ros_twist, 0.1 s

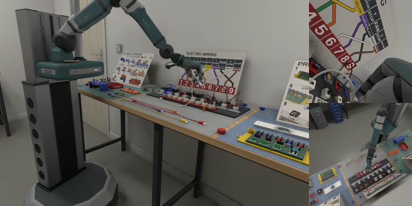R 672 345 138, 49 -2 -87, 60 74 32, 1, tips 16 35 124, 16 58 126, 6 45 65. Base. Camera 964 -651 297, -47 84 -27, 87 50 3

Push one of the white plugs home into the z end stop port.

twist: {linear: {x: 0.059, y: 0.006, z: -0.005}, angular: {x: 0.43, y: 0.29, z: -0.36}}
gripper: {position: 0.000}
thumb: {thumb_x: 0.000, thumb_y: 0.000, thumb_z: 0.000}
index: {index_x: 0.000, index_y: 0.000, index_z: 0.000}
middle: {middle_x: 0.000, middle_y: 0.000, middle_z: 0.000}
cmd_vel: {linear: {x: 0.000, y: 0.000}, angular: {z: 0.00}}
